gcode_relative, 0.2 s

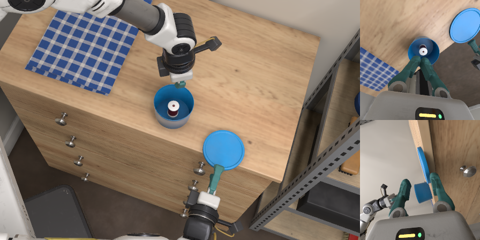R 556 -138 26, 70 70 -13, -9 -9 -99, 40. L 552 74 143, 9 -2 -100, -24 -97 0, 0. Camera 275 -356 1078, 23 33 -91, 90 -43 7

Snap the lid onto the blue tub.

T1 G91 G1 X-0.9 Y-0.4 Z-11.9 A3.5 B-3.3 C-0.1 S40.3
T2 G91 G1 X0.0 Y0.0 Z0.0 A0.0 B0.0 C0.0 S0.5
